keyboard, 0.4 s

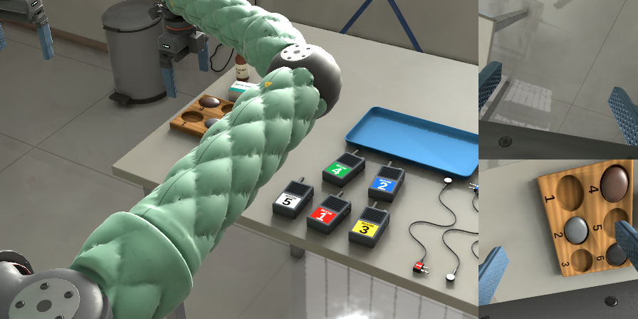R -169 879 1483, 1 100 0, 54 0 84, 110. L -487 753 1428, 0 100 0, -90 0 44, 110. Camera 1015, -4 60 80, 100 7 0

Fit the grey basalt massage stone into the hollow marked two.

R> a23 r27 w1
